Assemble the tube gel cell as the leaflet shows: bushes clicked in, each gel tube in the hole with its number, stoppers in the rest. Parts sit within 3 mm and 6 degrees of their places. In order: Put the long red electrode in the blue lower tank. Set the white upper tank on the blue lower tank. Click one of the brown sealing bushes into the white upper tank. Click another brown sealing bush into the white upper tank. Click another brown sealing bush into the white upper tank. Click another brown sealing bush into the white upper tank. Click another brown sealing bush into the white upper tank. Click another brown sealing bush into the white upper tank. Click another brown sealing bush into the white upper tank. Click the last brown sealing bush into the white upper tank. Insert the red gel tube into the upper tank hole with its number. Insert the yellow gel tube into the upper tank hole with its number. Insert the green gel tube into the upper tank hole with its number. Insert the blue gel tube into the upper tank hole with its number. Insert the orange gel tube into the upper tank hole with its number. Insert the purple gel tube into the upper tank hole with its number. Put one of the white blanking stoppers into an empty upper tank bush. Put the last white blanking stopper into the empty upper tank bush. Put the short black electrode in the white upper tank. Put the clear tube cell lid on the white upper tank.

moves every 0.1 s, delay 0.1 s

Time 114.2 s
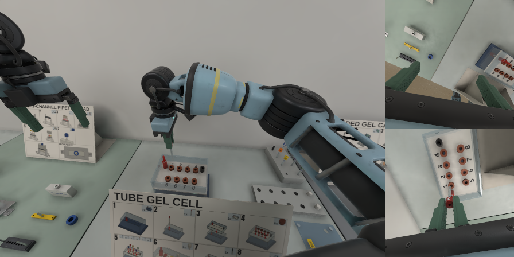C537 R478583332500600500488500401014e553536314 L408554324500600500599500517110e375525260

R501512500
hold
hold
hold
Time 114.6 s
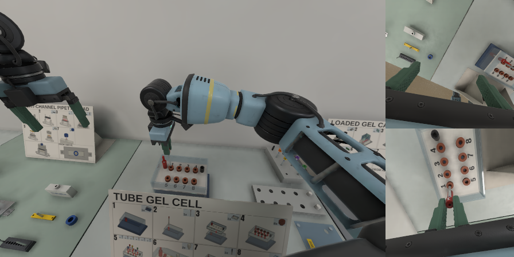C537 R476589332500600500488500401014e552540314 L408554324500600500599500517110e375525260

R500505500
R500510499
R500514499
R500517500
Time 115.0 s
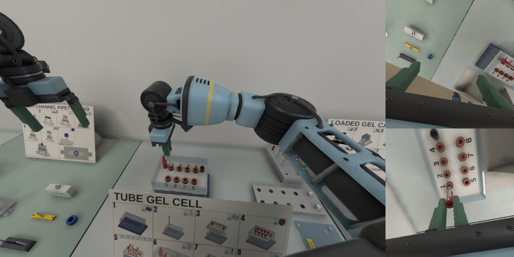C537 R476591332500600500488500401014e552541314 L408554324500600500599500517110e375525260

R500525500
R500531501
R500534501
R501533500
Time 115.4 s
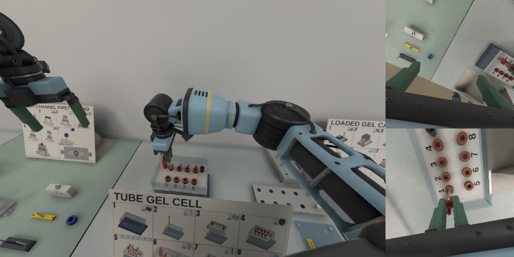C537 R476601332500600500488500401014e552546314 L408554324500600500599500517110e375525260

R501524499
R500514500
hold
R500502500
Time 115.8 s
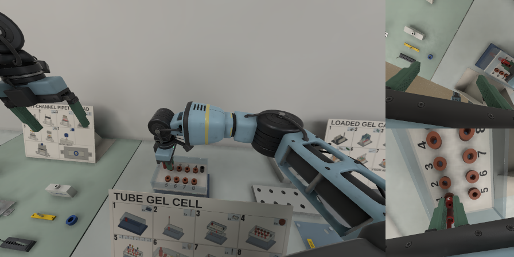C537 R477611332500600500488500401014e552552314 L408554324500600500599500517110e375525260

hold
hold
R500501500500500500516
hold
hold
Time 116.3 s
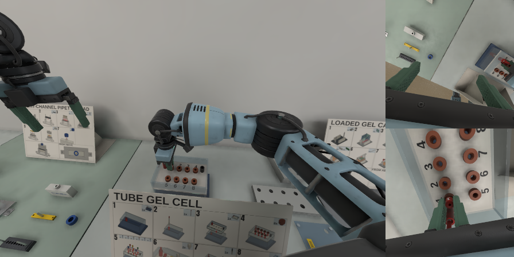C537 R477612332500600500488500401022e552552314 L408554324500600500599500517110e375525260

hold
R500492500
R499479500
R505469501
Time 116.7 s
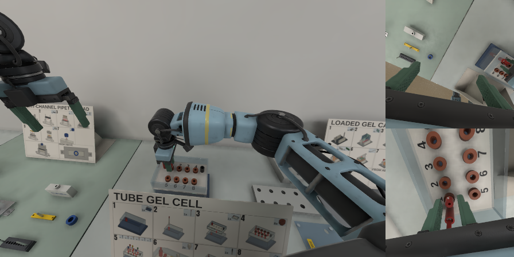C537 R477610332500600500488500401030e552552314 L408554324500600500599500517110e375525260

R517466502
R533475504e532483503
R550491507
R560504508
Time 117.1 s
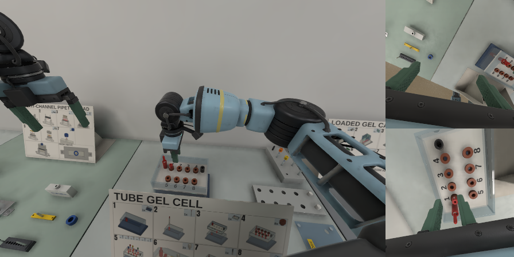C537 R486598333500600501488500401030e560544315 L408554324500600500599500517110e375525260

R563506509
R563508508
R562507508
R562507508
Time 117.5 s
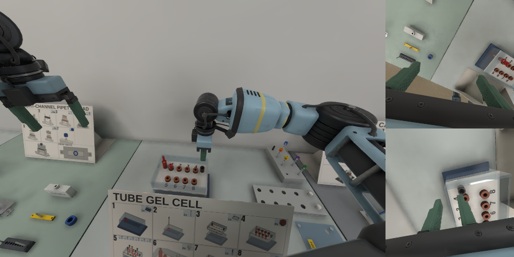C537 R513600336499600501488501401030e584545312 L408553324500600500599500517110e375525260

R563507508499500500500
R563507508
R563506509e542500475
R562506509
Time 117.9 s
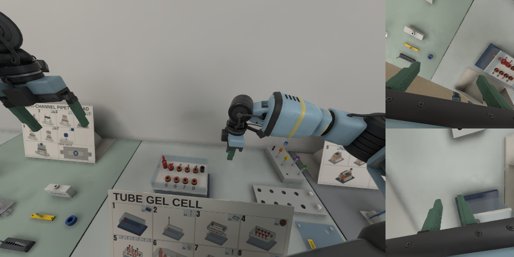C537 R540603340499600500488500401030e606548303 L408553324500600500599500517110e375525260

R561506508
R562508508
R563507509
R563507509
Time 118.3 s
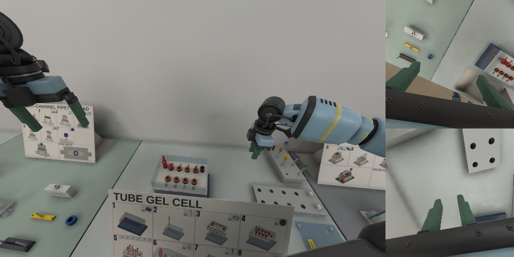C537 R567606344499600500488500401030e622548291 L408554324500600500599500517110e375525260

R562506508
R563506508e516498480
R562507509
R553508508500500500500
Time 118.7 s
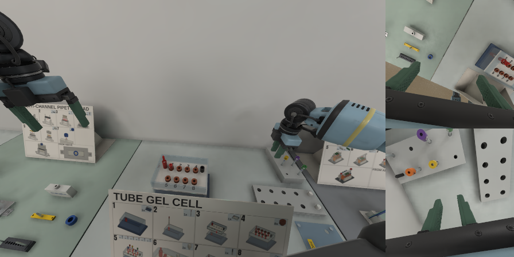C537 R594609348499600500488500401030e631549281 L408554324500600500599500517110e375525260

R538512505
R521510503
R508505501500500499500
hold
